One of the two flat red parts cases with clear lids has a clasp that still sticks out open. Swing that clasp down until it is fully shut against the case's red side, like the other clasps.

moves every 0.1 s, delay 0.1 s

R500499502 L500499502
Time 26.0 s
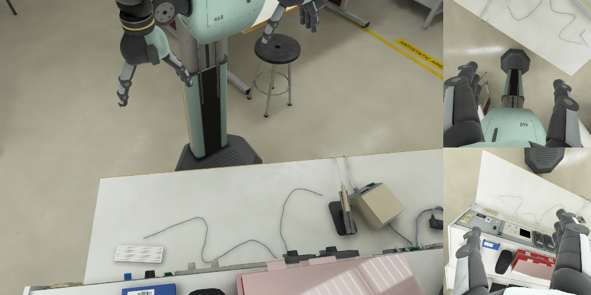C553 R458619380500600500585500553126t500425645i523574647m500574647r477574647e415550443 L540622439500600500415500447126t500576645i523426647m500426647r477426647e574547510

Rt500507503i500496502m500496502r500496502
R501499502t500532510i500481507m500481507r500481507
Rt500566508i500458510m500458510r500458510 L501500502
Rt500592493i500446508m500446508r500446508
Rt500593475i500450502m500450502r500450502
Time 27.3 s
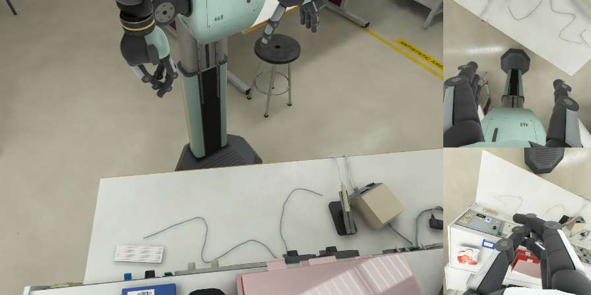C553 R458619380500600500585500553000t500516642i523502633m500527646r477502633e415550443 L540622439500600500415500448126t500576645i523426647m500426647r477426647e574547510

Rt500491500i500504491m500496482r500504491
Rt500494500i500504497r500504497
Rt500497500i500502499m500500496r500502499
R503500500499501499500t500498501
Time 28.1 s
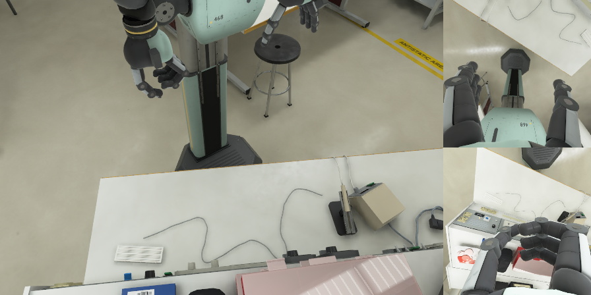C553 R462620378504600498587497549000t500499644i523511609m500513609r477511609e415551442 L540622439500600500415500448126t500576645i523426647m500426647r477426647e574547510

R531516477495512489500t500501500m500499499
R534517474494513488500t500501500e490525472
R535517474494514488500
R535518474494514487500m500499500
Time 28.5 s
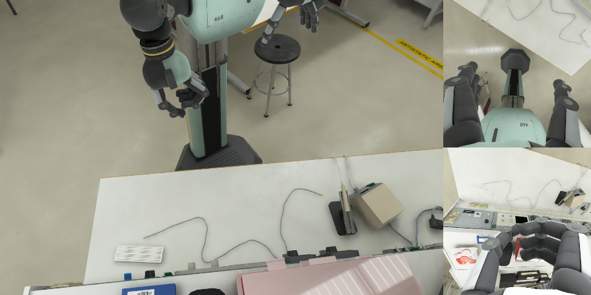C553 R475627368517598490593487534000t500499645i523511609m500512608r477511609e411559432 L540622439500600500415500448126t500576645i523426647m500426647r477426647e574547510

R535517474494514487500
R535518473494514487500
R534518472493514487500
R533518471493514487500
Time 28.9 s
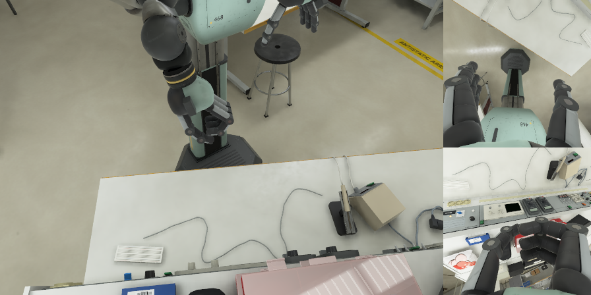C553 R490635355532592478595471515000t500500645i523511609m500511608r477511609e411568423 L540622439500600500415500448126t500576645i523426647m500426647r477426647e574547510

R533519471494514488500
R532519471494513488500
R532519470493513487500
R531520468493514487500
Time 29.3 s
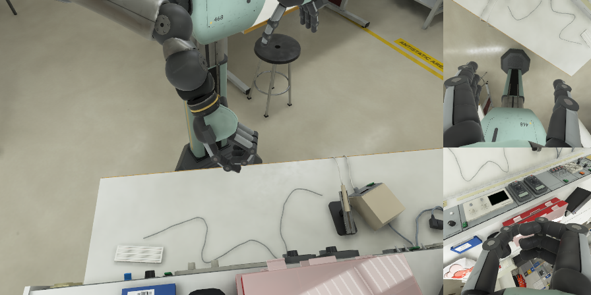C553 R503642343540585465591458500000t500500645i523511609m500511608r477511609e416574415 L540622439500600500415500448126t500576645i523426647m500426647r477426647e574547510

R530520468494514487500
R527520466494514487500
R525520465494514487500
R521518467494513488500
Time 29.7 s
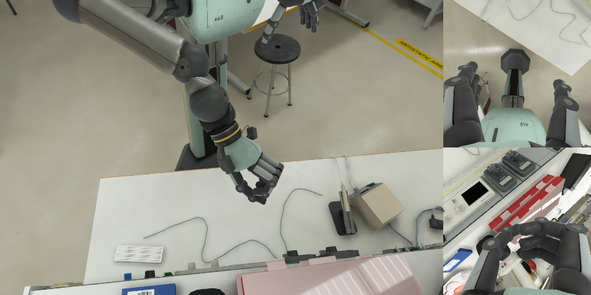C553 R517652327546572448578439485000t500500645i523511609m500511608r477511609e424582407 L540622439500600500415500448126t500576645i523426647m500426647r477426647e574547510

R516516471494511490500
R509512477495508493500
R505508483497506495500
R502504491498504496500
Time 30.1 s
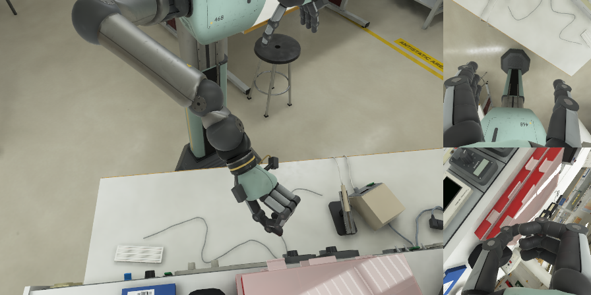C553 R524659314546562437566428478000t500500645i523511609m500511608r477511609e432590401 L540622439500600500415500448126t500576645i523426647m500426647r477426647e574547510

R501501498
R500499501
hold
hold
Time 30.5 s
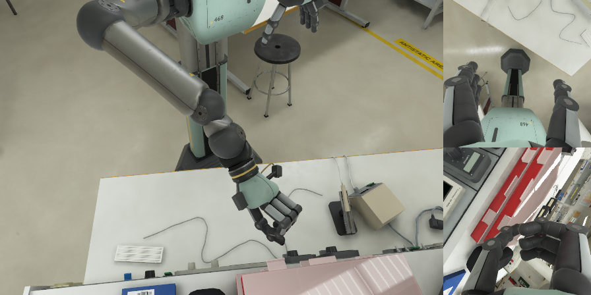C553 R525660310546559433562425476000t500500645i523511609m500511608r477511609e434592400 L540622439500600500415500448126t500576645i523426647m500426647r477426647e574547510

hold
hold
R501498503
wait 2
R500498502
hold
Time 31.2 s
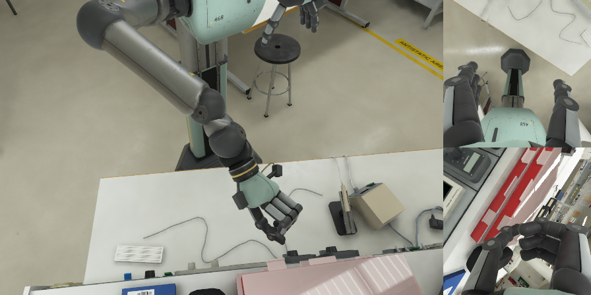C553 R525660310546559433562425476000t500500645i523511609m500511608r477511609e434592400 L540622439500600500415500448126t500576645i523426647m500426647r477426647e574547510

R500500501
R499505495500501500500
R498511489500502501500
R497517486
R498520486
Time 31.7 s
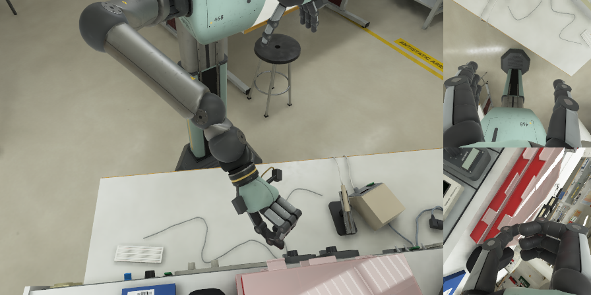C553 R524663308545559433562425475000t500500645i523511609m500511608r477511609e435593399 L540622439500600500415500448126t500576645i523426647m500426647r477426647e574547510

R498517490
R499512496
R500509500499500499500
R500508501
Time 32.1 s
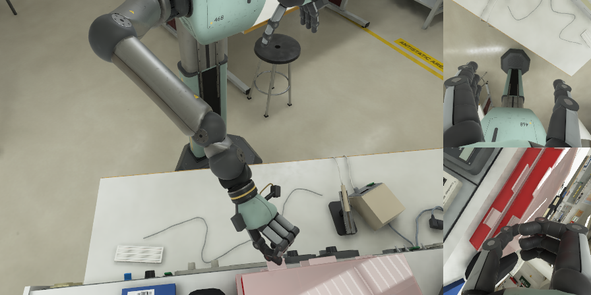C553 R524670303544559433562426475000t500500645i523511609m500511608r477511609e438598397 L540622439500600500415500448126t500576645i523426647m500426647r477426647e574547510

R500507501e508503498
R501506500e510500499
R501505500e509501499
R501503500
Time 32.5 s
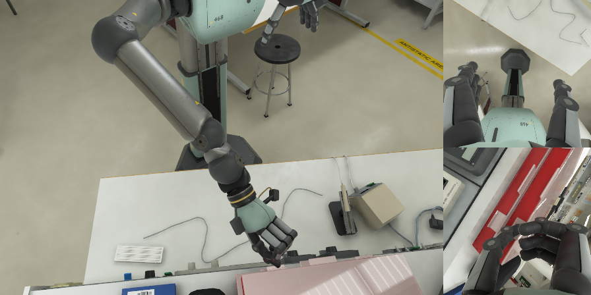C553 R524674302545559432561425475000t500501645i523511609m500511608r477511609e440599397 L540622439500600500415500448126t500576645i523426647m500426647r477426647e574547510

hold
Rt500499501
hold
hold
R500497504
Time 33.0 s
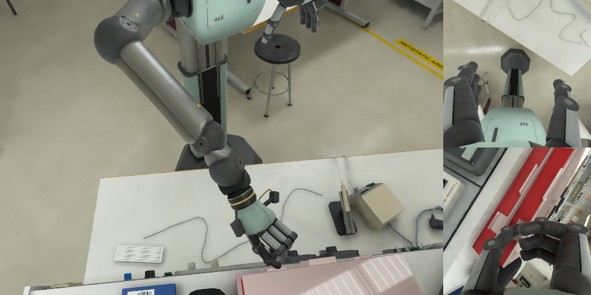C553 R524675302545558432561425476000t500501645i523511609m500511608r477511609e441599397 L540622439500600500415500448126t500576645i523426647m500426647r477426647e574547510

R500495509t500498501
R499488517t500499500
R498481524501500501500
R497474532
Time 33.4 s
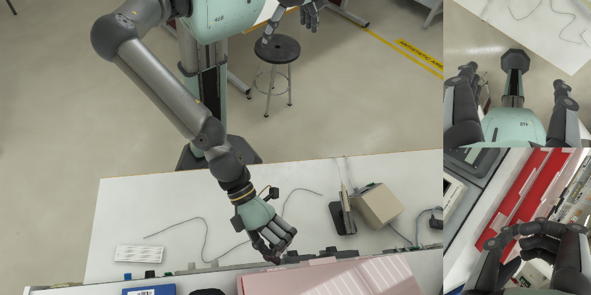C553 R524674304545558432561425476000t500500645i523511609m500511608r477511609e438597398 L540622439500600500415500448126t500576645i523426647m500426647r477426647e574547510

R497469538
R498470537
R498473532500501500500
R499480524
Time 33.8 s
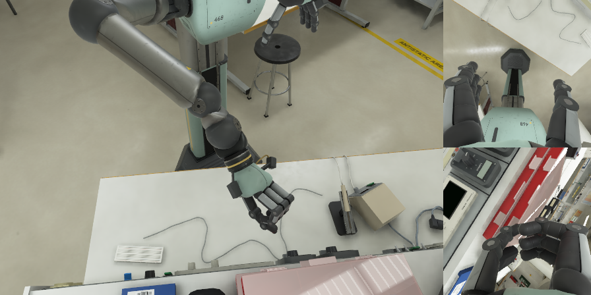C553 R522663318545559433562425475000t500500645i523511609m500511608r477511609e429588403 L540622439500600500415500448126t500576645i523426647m500426647r477426647e574547510

R499487516
R500493509
hold
hold
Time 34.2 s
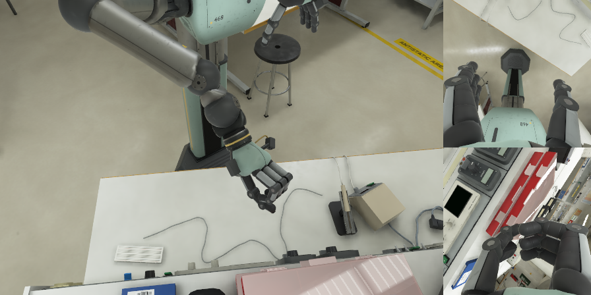C553 R521656327544559432561425475000t500500645i523511609m500511608r477511609e426584405 L540622439500600500415500448126t500576645i523426647m500426647r477426647e574547510

hold
hold
hold
hold
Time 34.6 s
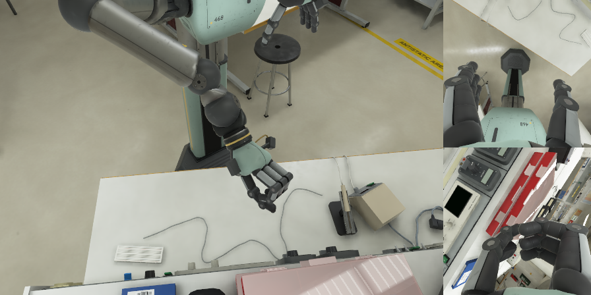C553 R522655327544559432561425475000t500500645i523511609m500511608r477511609e426584405 L540622439500600500415500448126t500576645i523426647m500426647r477426647e574547510

hold
hold
hold
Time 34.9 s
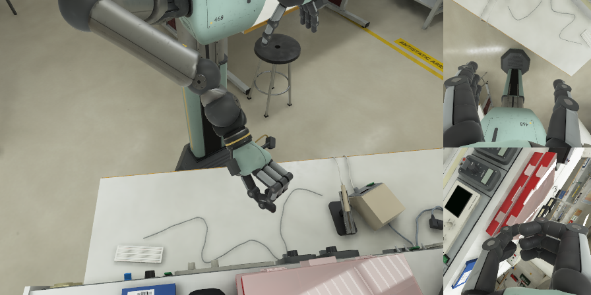C553 R522655327544559432561425475000t500500645i523511609m500511608r477511609e426584405 L540622439500600500415500448126t500576645i523426647m500426647r477426647e574547510

hold
hold
hold
hold
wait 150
done
